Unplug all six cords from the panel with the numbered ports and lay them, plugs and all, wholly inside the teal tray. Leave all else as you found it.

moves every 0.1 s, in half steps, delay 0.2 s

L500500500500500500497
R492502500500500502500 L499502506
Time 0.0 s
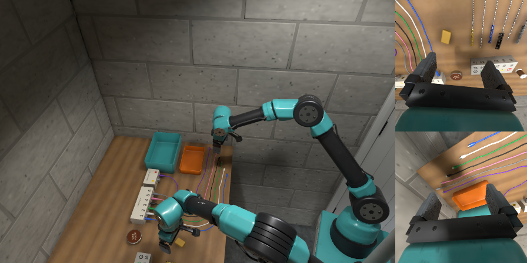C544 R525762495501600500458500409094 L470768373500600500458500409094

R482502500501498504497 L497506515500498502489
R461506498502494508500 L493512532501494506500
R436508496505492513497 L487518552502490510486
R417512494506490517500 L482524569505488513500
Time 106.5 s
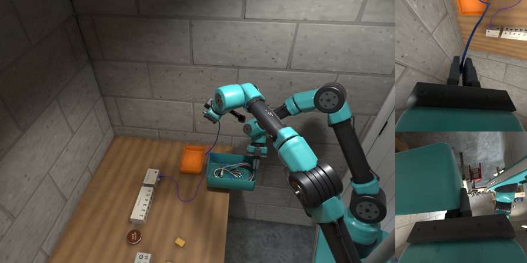C544 R568776468491577436599499485003 L511686460472584547453531417011

L559558463497472478500
L566558473499472478500
L575556488499474478500
L584554502499474478500
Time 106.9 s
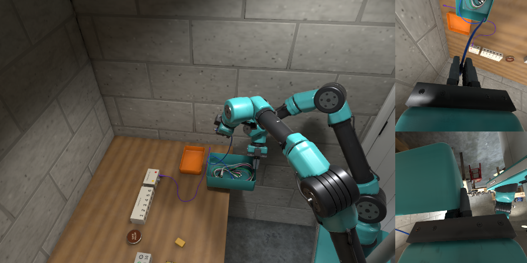C544 R568776468491577436599499485003 L524698452478589540477535409011

L591548521500476480500
L590542538500480482500
L583538554499482484500
L569542565499480484500
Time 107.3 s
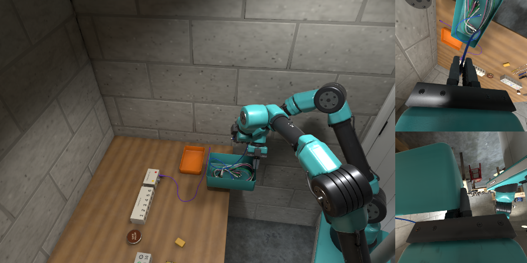C544 R568776468491577436599499485003 L543709455485592536500536407011

L525548566499476484500
L479554564497472484500
L440552554495474489500
L419544540496476493500
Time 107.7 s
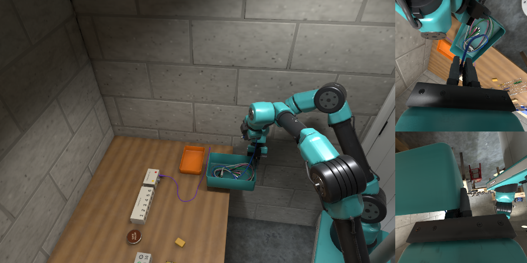C544 R568776468491577436599499485003 L549720470490594531521533408011

L407544533496476493500
L406542527495476495500
L403542517495476495500
L403542507495478495500
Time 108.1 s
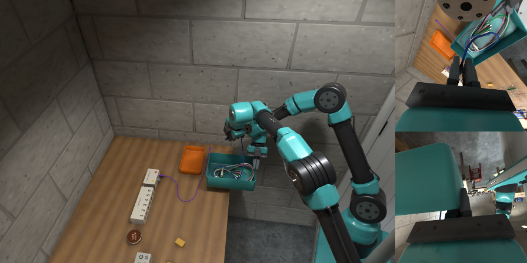C544 R568776468491577436599499485003 L530730477490596526540527413011

L406544492495476495500
L424544478495476495500
L468550468495472495500
L522554471494470493500
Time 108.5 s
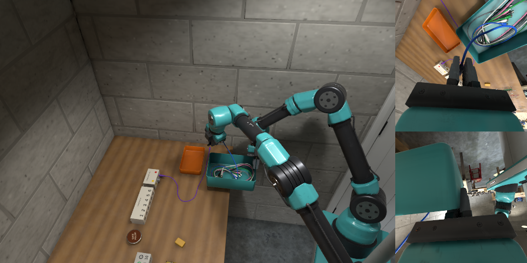C544 R568776468491577436599499485003 L510740476491598520557522420011

L560558477492470492500
L578564483492472490500
L569576487488476492500
L549592489484478493500
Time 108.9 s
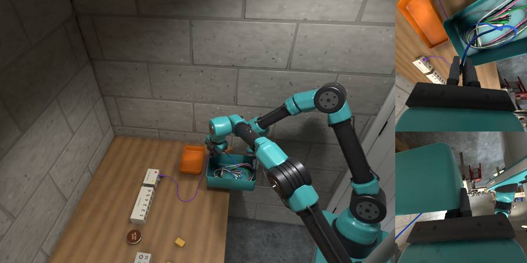C544 R568776468491577436599499485003 L520753471493599513574514434011

L521596495480482494500
L504590499481486496500
L498570500485492499500
L498544500492496500500
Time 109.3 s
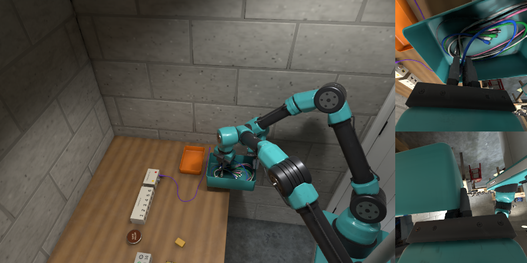C544 R568776468491577436599499485003 L527773469496600498583502445011

L498520500
hold
hold
hold
